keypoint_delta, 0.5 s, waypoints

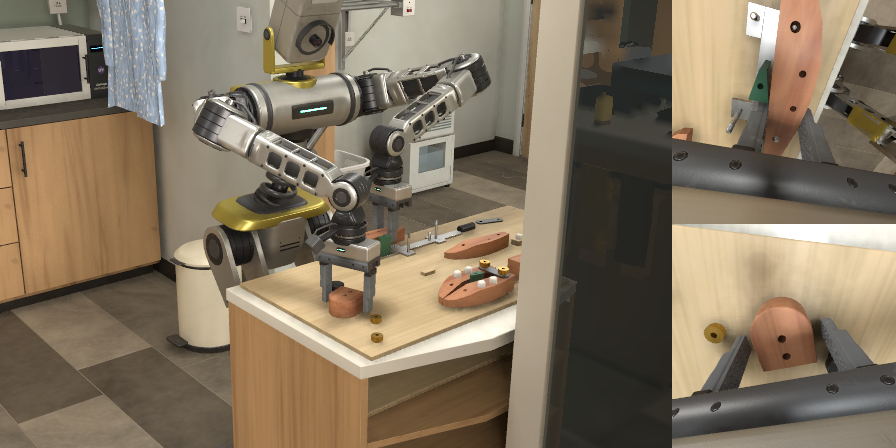R 25 682 1521, 0 100 0, -85 0 53, 78. L 112 666 1835, 0 100 0, -63 0 77, 32. Base. Camera 712, 0 33 94, 100 -1 0

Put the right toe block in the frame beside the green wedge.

R500499500500501500500501500 L500511500520500475480500524 B500500500
